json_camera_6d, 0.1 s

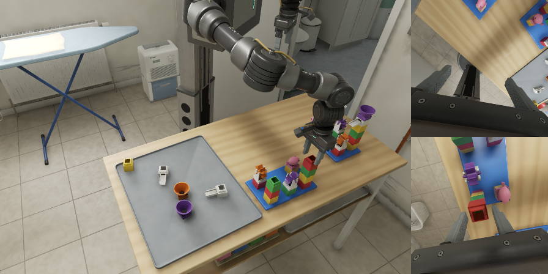R 385 70 1071, -1 74 68, -45 -61 65, 50. L 313 -372 1206, -1 73 68, -53 57 -62, 110. Base. Camera 953, 1 -74 -68
{"right": {"position": [0.385, 0.070, 1.071], "rotation": [-0.892, 0.301, -0.337, -0.452, -0.606, 0.655], "gripper": 0.050}, "left": {"position": [0.313, -0.372, 1.206], "rotation": [0.847, 0.365, -0.387, -0.532, 0.572, -0.624], "gripper": 0.110}, "base": [0.000, 0.000, 0.000]}

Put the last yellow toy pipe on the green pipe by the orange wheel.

{"right": {"position": [0.351, 0.055, 1.063], "rotation": [-0.876, 0.322, -0.359, -0.483, -0.595, 0.643], "gripper": 0.050}, "left": {"position": [0.312, -0.373, 1.206], "rotation": [0.847, 0.364, -0.388, -0.532, 0.572, -0.624], "gripper": 0.110}, "base": [0.000, 0.000, 0.000]}
